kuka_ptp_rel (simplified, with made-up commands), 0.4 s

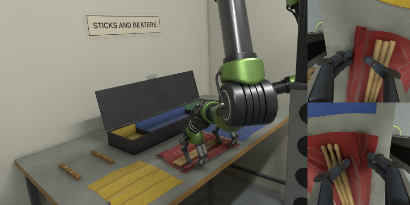R joints -37 -31 108 -31 -48 -128, 282 -124 817, 0 -1 -100, -100 0 0, 39, tips 0 -29 145, 12 28 147, -12 28 146. L joints -40 -30 108 -33 -50 -125, 282 111 817, 1 0 -100, 100 0 1, 29, tips 0 23 145, 12 -22 147, -12 -23 146. Torso joints 750. Base. Camera -289 822 1295, 72 -65 -24, -68 -73 -8

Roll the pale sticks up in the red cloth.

R: PTP_REL {A1 -0.03, A2 -0.03, A3 0.05, A4 -0.02, A5 -0.03, A6 0.03}
R: GRIP(28.4)
R: SET_thumb({thumb_x 0.0, thumb_y 6.9, thumb_z -0.1})
R: SET_index({index_x 0.0, index_y -6.8, index_z -0.4})
R: SET_middle({middle_x 0.0, middle_y -5.1, middle_z -0.8})
L: PTP_REL {A1 -0.03, A2 -0.02, A3 0.05, A4 -0.02, A5 -0.03, A6 0.03}
L: GRIP(18.2)
L: SET_thumb({thumb_x 0.0, thumb_y -7.1, thumb_z -0.1})
L: SET_index({index_x 0.0, index_y 6.1, index_z -0.2})
L: SET_middle({middle_x 0.0, middle_y 6.0, middle_z 0.1})
